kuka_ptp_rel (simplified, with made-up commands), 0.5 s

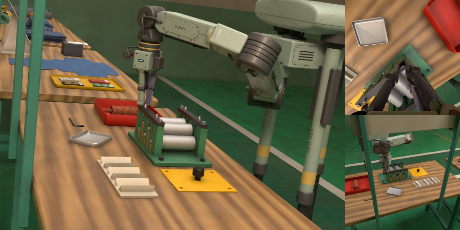R joints -57 112 73 115 63 95 -15, 626 -41 132, 0 0 -100, -74 -67 0, 14. Torso joints 618. Base. Camera 1220 1562 474, -39 -90 -22, -92 37 13

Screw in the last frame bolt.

PTP_REL {A1 -0.12, A2 0.02, A3 0.00, A4 0.18, A5 -0.14, A6 -0.14, A7 -64.01}
